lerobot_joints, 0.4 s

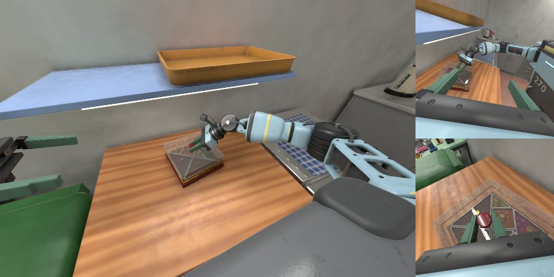R joints 91 46 -84 85 -65 39 -48, 599 -151 102, 31 73 -60, 92 -39 0, 29. L joints 60 46 -16 116 -61 69 -33, 427 149 343, 4 -97 -22, -100 -6 5, 110. Torso joints 465. Base. Camera 154 -34 542, 70 -31 -65, -40 -92 0
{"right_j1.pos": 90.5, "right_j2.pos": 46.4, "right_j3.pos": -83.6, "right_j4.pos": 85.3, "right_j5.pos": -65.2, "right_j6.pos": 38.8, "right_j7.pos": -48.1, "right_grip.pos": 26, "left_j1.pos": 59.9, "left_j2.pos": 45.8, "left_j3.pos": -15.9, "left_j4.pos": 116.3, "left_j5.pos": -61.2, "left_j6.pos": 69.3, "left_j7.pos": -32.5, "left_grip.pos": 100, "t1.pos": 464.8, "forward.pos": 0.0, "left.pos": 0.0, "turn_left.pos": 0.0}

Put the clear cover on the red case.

{"right_j1.pos": 88.4, "right_j2.pos": 45.8, "right_j3.pos": -83.2, "right_j4.pos": 84.1, "right_j5.pos": -64.9, "right_j6.pos": 37.9, "right_j7.pos": -50.2, "right_grip.pos": 0, "left_j1.pos": 59.9, "left_j2.pos": 45.8, "left_j3.pos": -15.8, "left_j4.pos": 116.3, "left_j5.pos": -61.2, "left_j6.pos": 69.3, "left_j7.pos": -32.6, "left_grip.pos": 100, "t1.pos": 464.9, "forward.pos": 0.1, "left.pos": 0.0, "turn_left.pos": 0.0}
